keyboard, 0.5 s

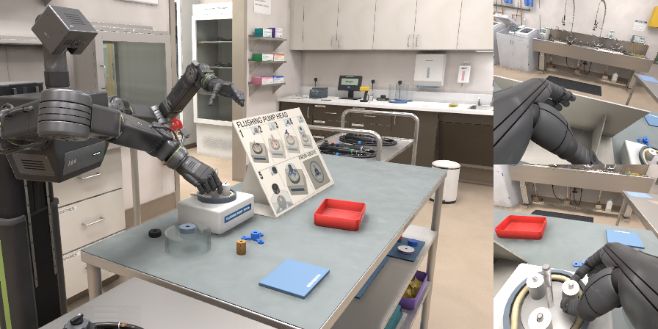R -82 344 1134, 39 82 43, 74 0 -67, 12, tips 12 22 104, 13 56 105, 6 38 53, -8 36 47, -18 35 42. L -67 146 1469, 6 61 -79, -99 14 3, 81, tips 13 10 103, 18 -89 104, 3 -89 105, -11 -90 102, -24 -88 86. Base. Camera 1345, 0 24 97, 100 -1 0

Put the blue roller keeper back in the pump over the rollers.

R> r1 z10 thumb 0 -6 1 index 0 6 0 middle -1 -1 8 ring 0 -1 6 little 1 -2 6
